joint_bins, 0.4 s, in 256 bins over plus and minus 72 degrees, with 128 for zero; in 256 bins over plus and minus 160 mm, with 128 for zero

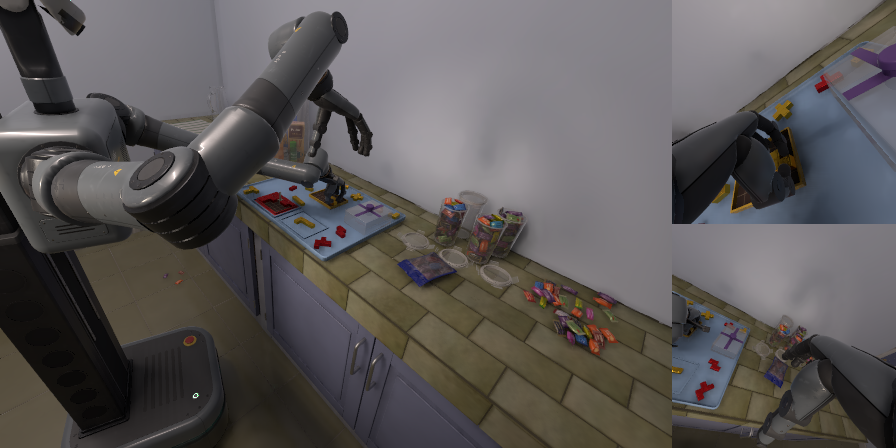R joints 80 78 -44 97 -98 88 -143, 566 -205 1119, 1 0 -100, 100 0 1, 96, tips 17 -11 123, 29 104 124, 6 105 125, -18 105 121. L joints 58 22 -52 60 22 -76 73, 749 128 778, 0 1 -100, -89 -45 0, 4, tips 17 -31 108, 25 -58 109, 6 -45 63, -14 -42 56. Torso joints 546. Base. Camera 257 -792 1345, 41 74 -54, 90 -44 8

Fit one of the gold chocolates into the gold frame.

128 128 128 128 128 128 128 255 128 128 128 128 128 128 128 128 128 128 128 128 128 128 128 128 128 128 128 0 128 131 129 128 125 130 128 128 128 128 128 128 128 128 128 128
